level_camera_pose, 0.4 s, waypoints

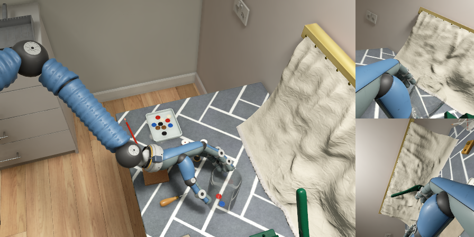R 41 781 105, 7 -7 99, 95 32 -4, 154, tips 26 -17 196, 37 167 199, 7 168 200, -22 168 194. L 150 992 546, 70 55 -46, -55 -1 -84, 121, tips 26 -2 198, 37 -148 200, 7 -149 199, -22 -150 194. Camera 1094, 2 77 64, 100 -2 0
R510695276507493599595532496154t500500500i500500500m500500500r500500500 L538748386570555454445499416121t500500500i500500500m500500500r500500500

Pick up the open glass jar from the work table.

L544753382571554456447501415106t500492500i500508500m500508500r500508500
